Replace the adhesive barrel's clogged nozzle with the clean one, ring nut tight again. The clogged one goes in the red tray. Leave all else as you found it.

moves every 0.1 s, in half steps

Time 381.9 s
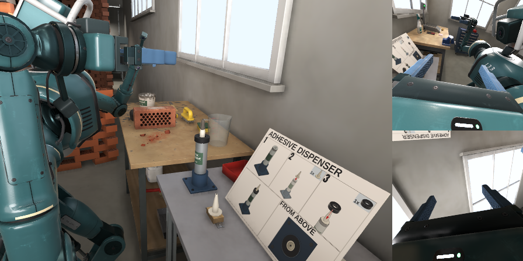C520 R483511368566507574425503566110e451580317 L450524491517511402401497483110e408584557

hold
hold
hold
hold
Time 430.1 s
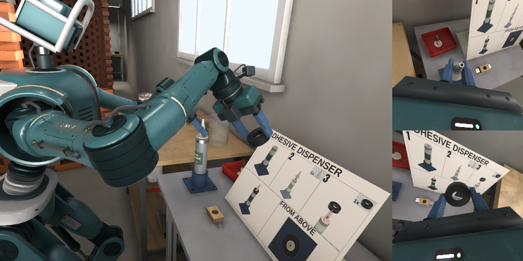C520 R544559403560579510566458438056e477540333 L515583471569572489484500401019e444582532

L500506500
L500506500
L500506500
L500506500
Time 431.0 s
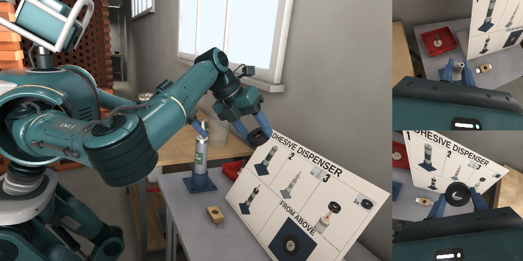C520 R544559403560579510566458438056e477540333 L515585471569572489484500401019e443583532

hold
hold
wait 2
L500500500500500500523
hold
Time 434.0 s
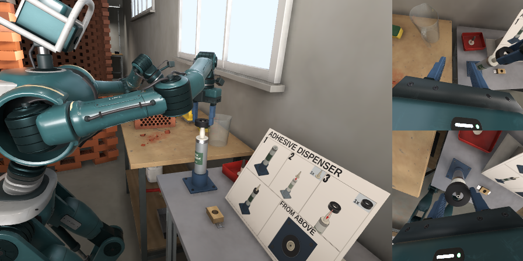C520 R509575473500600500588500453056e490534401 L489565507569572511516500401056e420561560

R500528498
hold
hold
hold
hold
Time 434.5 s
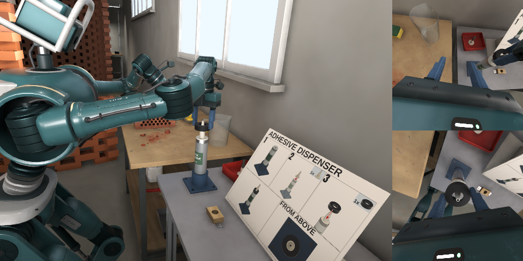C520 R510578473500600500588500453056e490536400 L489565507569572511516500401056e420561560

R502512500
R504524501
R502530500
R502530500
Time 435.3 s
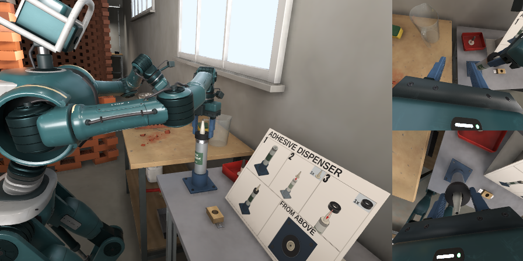C520 R510587473500600500588500453056e491540399 L489565507569572511516500401056e420561560

R500510500
R500508500
R500508500
hold
hold
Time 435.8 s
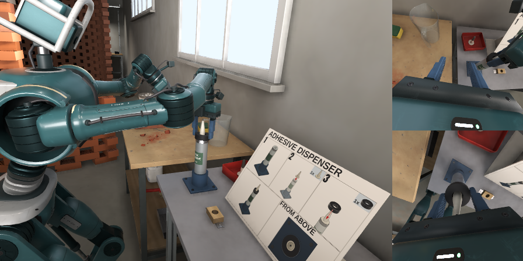C520 R510587473500600501588500453056e491541399 L489565507569572511516500401056e420561560

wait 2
R498506500
R498504498
R497504497
hold
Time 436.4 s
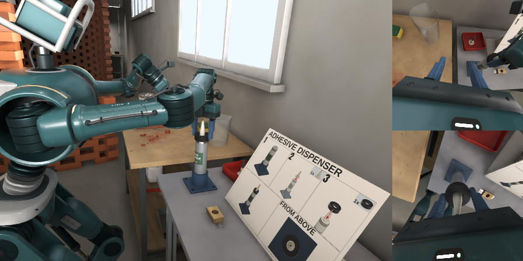C520 R510588473500600500588500453056e492541399 L489565507569572511516500401056e420561560

hold
R498504498
hold
R500506498
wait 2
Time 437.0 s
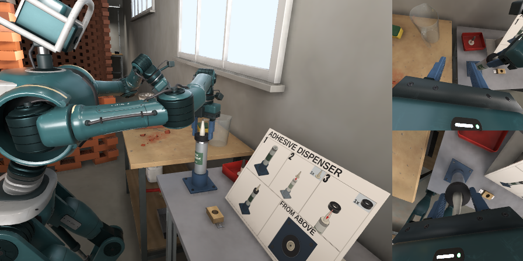C520 R510588473500600501588500453056e492541399 L489565507569572511516500401056e420561560

hold
R500506498500546500500
R500506498500592502500
R501506496500608502500
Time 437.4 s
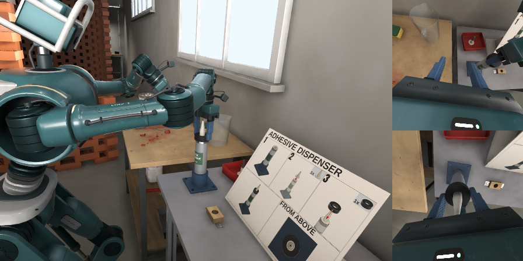C520 R510588472500600500560500420056e492541399 L489565507569572511516500401056e420561560

R501506496500608502500
R501506496500608502500
R501506496500610502500
R501506496502610502500
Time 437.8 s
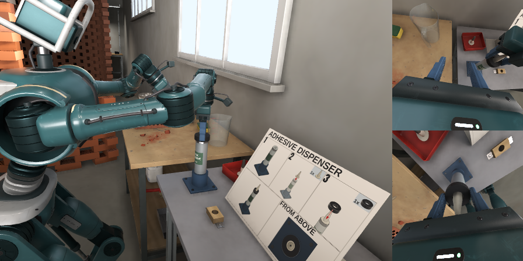C520 R510588472500600500484500401056e491540399 L489565507569572511516500401056e420561560

R501506496502610502500
R499506496500608500500
R499506496500610500500
R499506496500610500500
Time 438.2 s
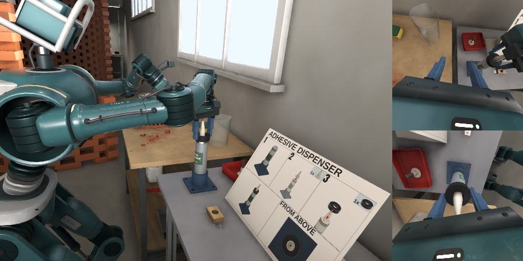C520 R510588472500600500417500444056e492540398 L489565507569572511516500401056e420561560

R499504496500610500500
R498504498500608502500
R498504498500608502500
R498504498500610502500e498488500
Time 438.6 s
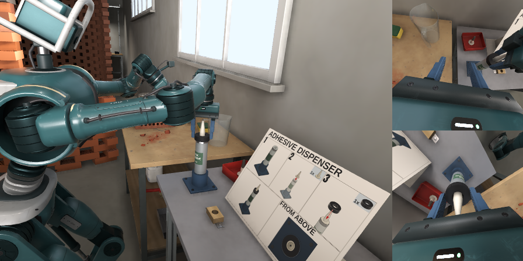C520 R509588472501600500402500521056e491539398 L489565507569572511516500401056e420561560

R498504500500610502500
R498504500500608502500
R498504500502610502500
R498504502502610502500
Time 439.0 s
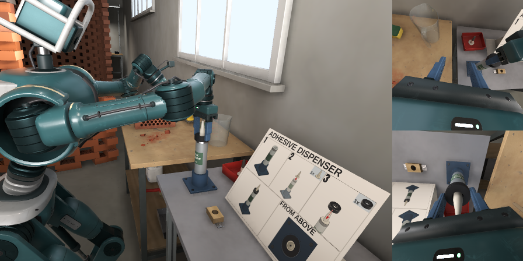C520 R509588472501600500448501585056e491536398 L489565507569572511516500401056e420561560

R498504502502610502500
R498504502502608502500
R498504502502608502500
R500504502502610502500
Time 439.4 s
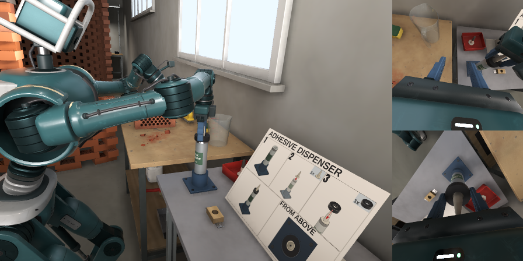C520 R509588472500600499526501597056e490535399 L489565507569572511516500401056e420561560

R500504502502604502500
R500504502502578500500
R500504502502552500500
R500502502502540500500
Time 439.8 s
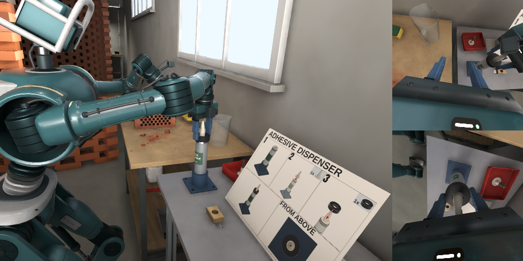C520 R509589472500600500571500571056e490534399 L489565507569572511516500401056e420561560

R500502502502538500500
R500502502500536500500
R500502502500536500500
R500502502500536500500
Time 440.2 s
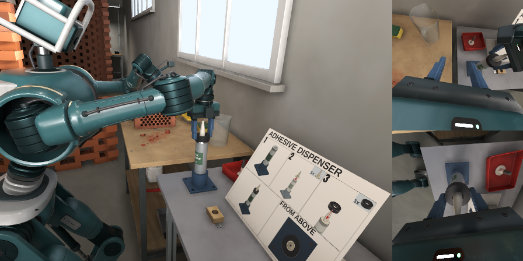C520 R509589472500600500587500549056e490533399 L489565507569572511516500401056e420561560

R500502502502536500500
R500502502502536500500
R500502502500536500500
R502502502500538500500
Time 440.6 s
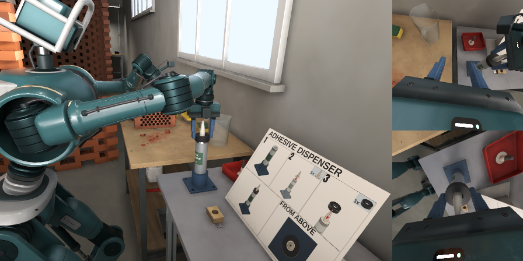C520 R509589472500600500597500524056e490533399 L489565507569572511516500401056e420561560

R502502502500534500500
R500502502500522500500
hold
hold
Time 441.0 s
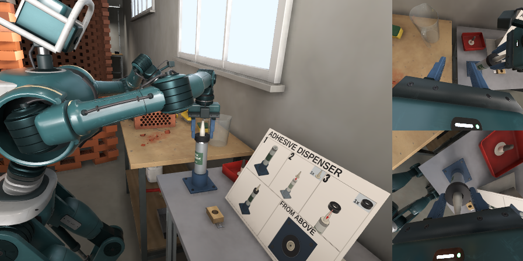C520 R510589472500600500599500511056e490532399 L489565507569572511516500401056e420561560

R500502502500492500510
R500502502500478500500
R500502502500444500500
R500500500500410498500
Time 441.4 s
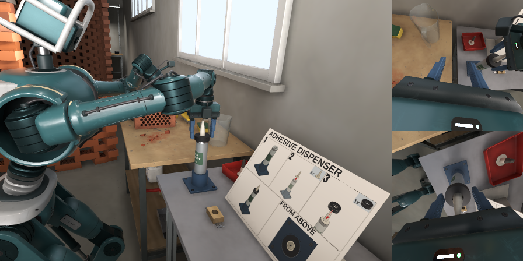C520 R509589473500600500592500540066e490533399 L489565507569572511516500401056e420561560

R502500498500394498500
R500500498500390500500
R500500498500390500500
R500502498500392498500
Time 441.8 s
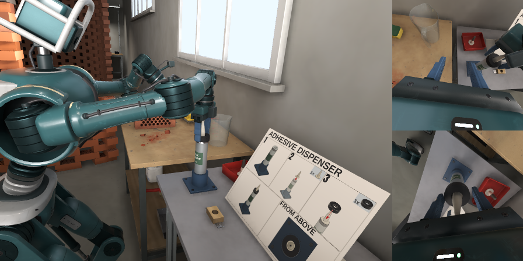C520 R510589472500600500533500594066e491535399 L489565507569572511516500401056e420561560

R500502500500392498500
R500500500498390498500
R500500498498390500500
R500500498500390500500
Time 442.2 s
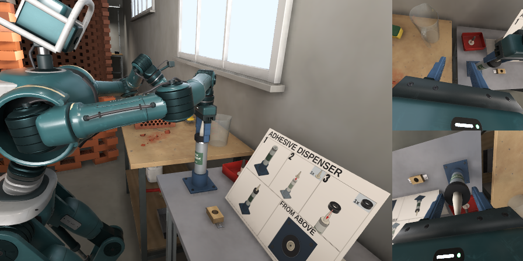C520 R509589472500600500453500588066e491537399 L489565507569572511516500401056e420561560

R500502498500392500500
R500500498500392498500
R500500500500390498500
R500500500500390500500
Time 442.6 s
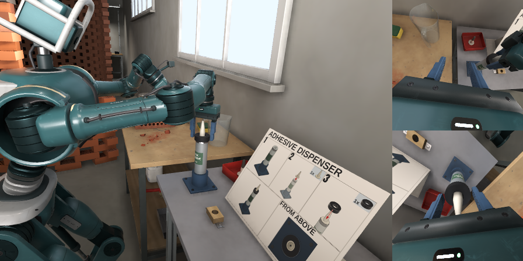C520 R510589472500600500403500526066e491539398 L489565507569572511516500401056e420561560

R500502500498392500500
R500502500500392500500
R500500500500390500500
R500500500500396498500
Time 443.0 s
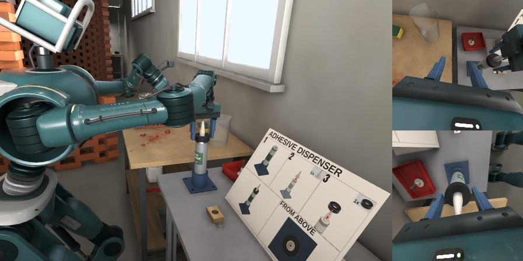C520 R510589472500600500415500447066e492540398 L489565507569572511516500401056e420561560

R500500500500422498500
R500500500500448500500
R500500500500462500500
R500500500500464500500
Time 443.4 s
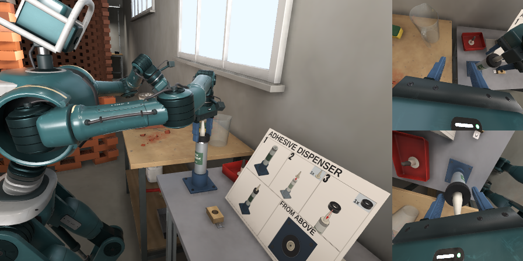C520 R509589472500600500442500418066e492541398 L489565507569572511516500401056e420561560

R500500500500464500500
R500500500498464500500
R500500500498464500500
R500500500500464500500
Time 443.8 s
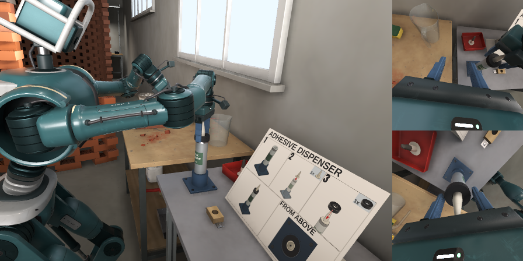C520 R510589472500600500467500406066e492541399 L489565507569572511516500401056e420561560

R500500500500466500500
R500500500500466500500
R500500500500464500500
R500502500500466500479
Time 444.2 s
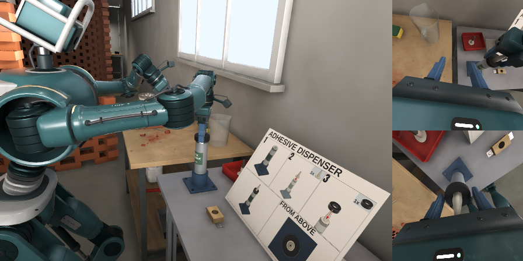C520 R510589472500600500493500400066e492541398 L489565507569572511516500401056e420561560

R500502500500478500500
R500500500500498500500
R500500498500544500500
R500500498500588500500
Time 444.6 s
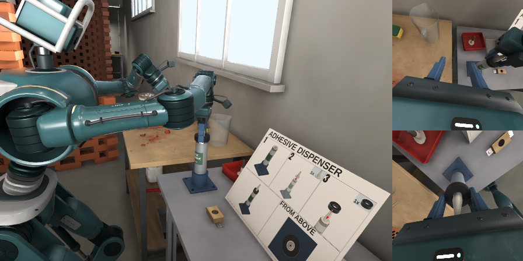C520 R510589472500600500477500403056e492541398 L489565507569572511516500401056e420561560

R500500500500608500500e498486500
R500500500500612502500
R500498500500610502500
R500498500500606500500
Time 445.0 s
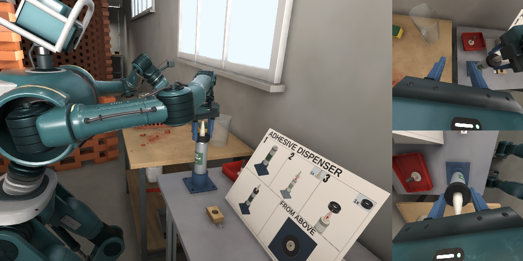C520 R510589472500600500413500451056e491539398 L489565507569572511516500401056e420561560

R500498500500582500500
R500498500500554500500
R500498500500540500500
R500498500500536500500
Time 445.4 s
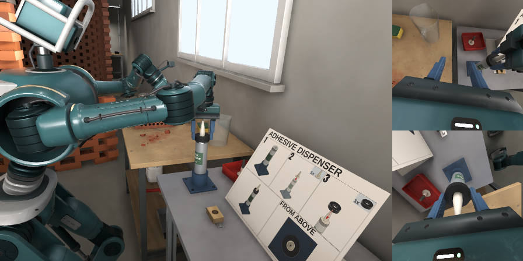C520 R510590472500600500400500490056e491539398 L489565507569572511516500401056e420561560

R500498500500536500500
R500498500500542500500
R500498500502568500500
R500498500502594500500
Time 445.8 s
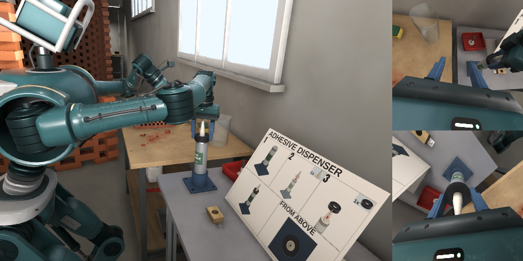C520 R509590472500600500406500533056e491538398 L489565507569572511516500401056e420561560

R500498500502608502500
R500498500500612502500
R500498500500612502500
R500498500502612500500
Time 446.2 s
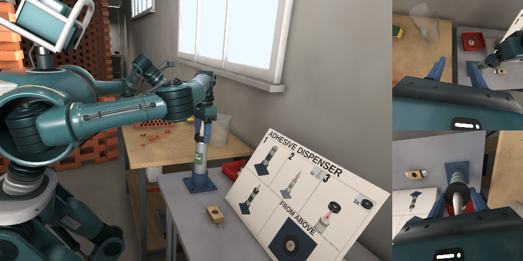C520 R509590472500600500461500592055e491537398 L489565507569572511516500401056e420561560

R500498500502612500500
R500498500502612502500
R500498500502610502500
R500498500502610500500
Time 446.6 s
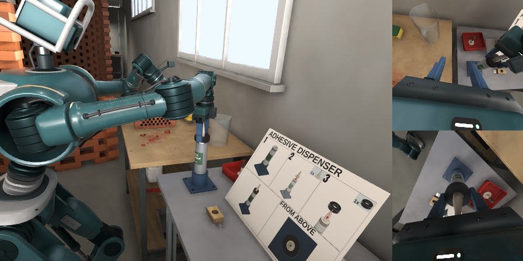C520 R509590472500600500542500591055e491536398 L489565507569572511516500401056e420561560

R500498500502612500500
R500498500502612500500
R500498500500612500500
R500498500500604500500
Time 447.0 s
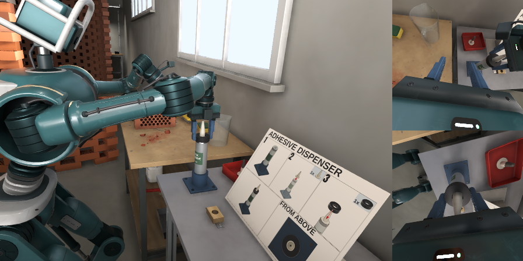C520 R510590472500600500596500530055e490534398 L489565507569572511516500401056e420561560

R500498500500564500500
R500498500500522500500
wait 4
R500496500
hold
hold
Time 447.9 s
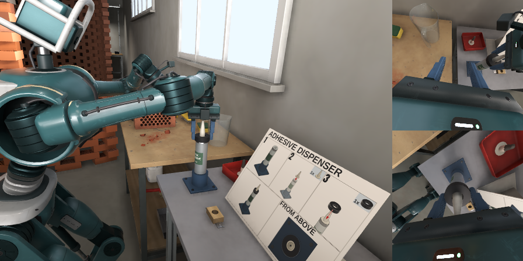C520 R510590472500600500599500511055e490533398 L489565507569572511516500401056e420561560

R500496500500492500511
R500496500500478500500
R500496500500444500500
R500502500500410500500
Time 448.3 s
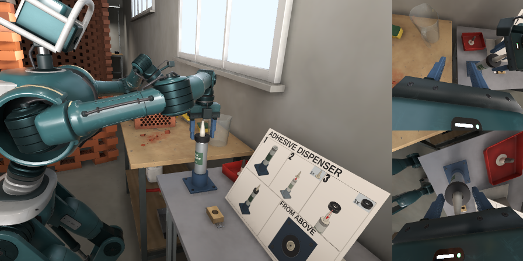C520 R510589472500600500591500541066e490533398 L489565507569572511516500401056e420561560

R500502498500394498500
R498502498500392498500
R498502500498392500500
R500500500498390500500
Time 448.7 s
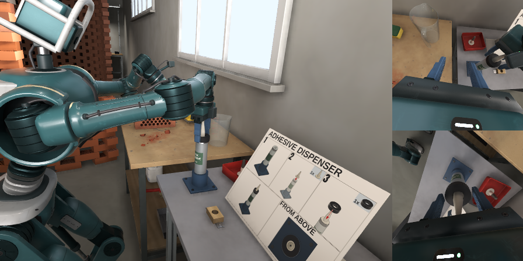C520 R509589472500600500533500594066e491536398 L489565507569572511516500401056e420561560

R502500500500390498500
R500500498500392498500
R500500500500392500500
R500500500500390500500
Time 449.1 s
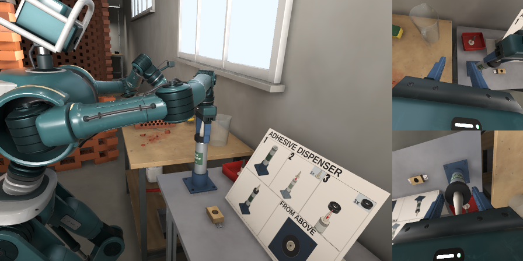C520 R510589472500600500454500589066e491537398 L489565507569572511516500401056e420561560

R500502500500390498500
R500500500500390498500
R500500500498392500500
R500500500498392500500
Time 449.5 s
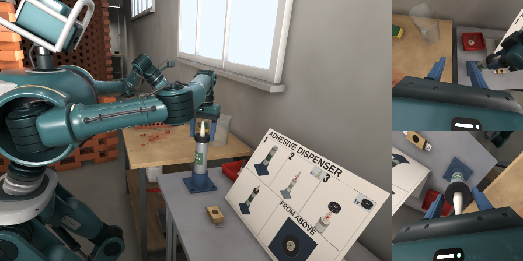C520 R510589472500600500404500526066e491539398 L489565507569572511516500401056e420561560

R500500500500390500500
R500500500500390500500
R500500500500392498500
R500500500500396498500
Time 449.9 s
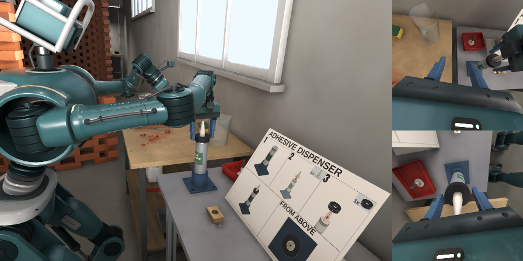C520 R509589472500600500415500448066e492540398 L489565507569572511516500401056e420561560

R500500500500422500500
R500500500500448500500
R500500500500462500500
R500500500500464500500
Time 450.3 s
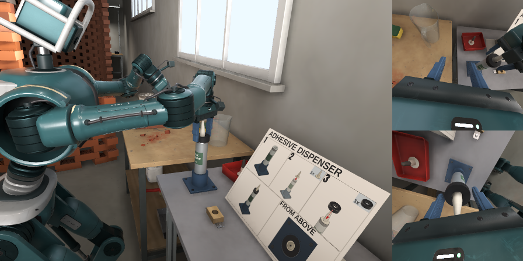C520 R510589472500600500442500418066e492541398 L489565507569572511516500401056e420561560

R500500500500464500500
R500500500500464500500
R500500500500466500500
R500500500498466500500
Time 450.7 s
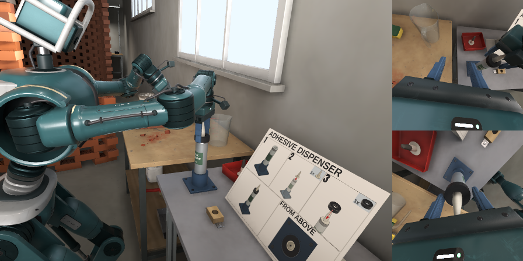C520 R510589472500600500466500406066e492541398 L489565507569572511516500401056e420561560

R500500500498464500500
R500500500500464500500
R500500500500464500500
R500500500500466500479
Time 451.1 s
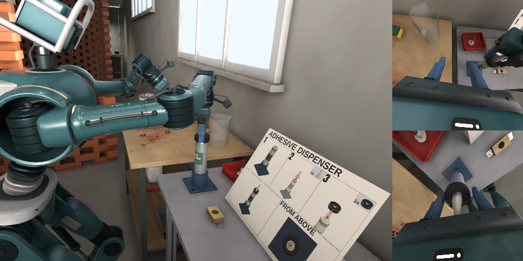C520 R510589472500600500493500400066e492541398 L489565507569572511516500401056e420561560

R500500500500478500500
R500500500500498500500
R500500498500544500500
R500500500500588500500
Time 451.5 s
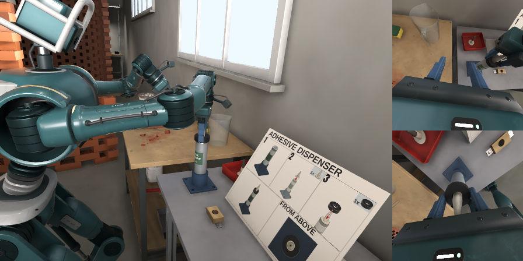C520 R510589472500600500477500403056e492541398 L489565507569572511516500401056e420561560

R500500500500608500500e498492498
R500500500500612500500
R500500500500612502500
R500500500502612500500
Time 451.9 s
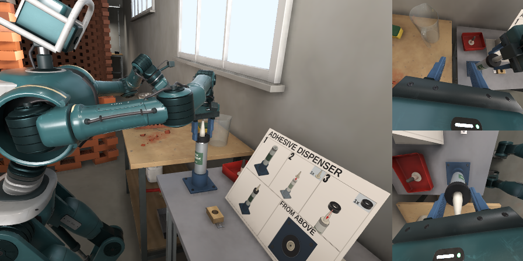C520 R510589472500600500412500452056e491540399 L489565507569572511516500401056e420561560

R500500500502612500500
R500500500500610502500
R500500500500610502500
R500500500502612502500
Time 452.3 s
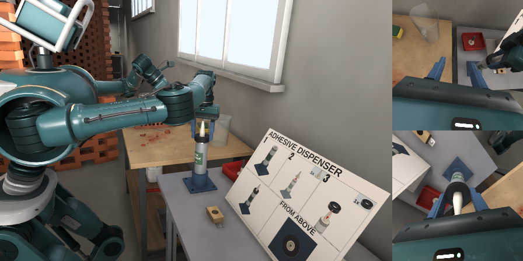C520 R509589472500600500405500532056e491539398 L489565507569572511516500401056e420561560

R500500500502612500500
R500500500502612502500e498488498
R500500500502612502500
R500500500502612500500
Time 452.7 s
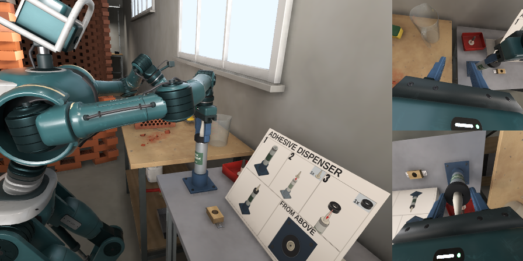C520 R509590472500600499461501592056e491537398 L489565507569572511516500401056e420560560

R500500500502610500500
R500500500502612500500
R500500500502612500500
R500500500502610500500
